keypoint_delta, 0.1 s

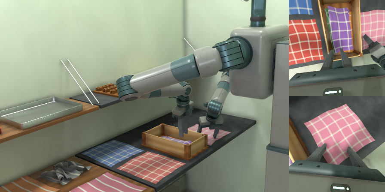R 338 799 1901, -7 86 50, 99 0 15, 89. L 181 688 1703, 2 98 19, 64 -16 75, 28. Base. Camera 816, -1 27 96, 100 4 0

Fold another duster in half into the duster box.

R501486506507505488490505491 L506498504500501503492502492 B500500500
